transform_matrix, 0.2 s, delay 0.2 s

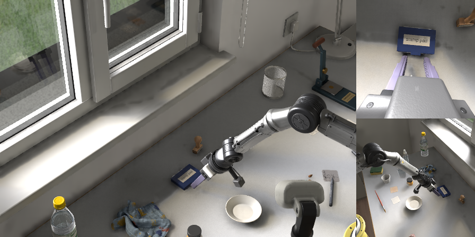R 548 79 28, 47 0 -88, 0 -100 0, 37. Camera -242 1073 1405, 50 -56 -66, -74 -68 2
matrix: 0.882 -0.002 0.471 0.548 0.000 -1.000 -0.004 0.079 0.471 0.003 -0.882 0.028; gripper: 0.037

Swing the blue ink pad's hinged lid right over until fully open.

matrix: 0.882 -0.002 0.472 0.557 0.000 -1.000 -0.004 0.079 0.472 0.003 -0.882 0.019; gripper: 0.036
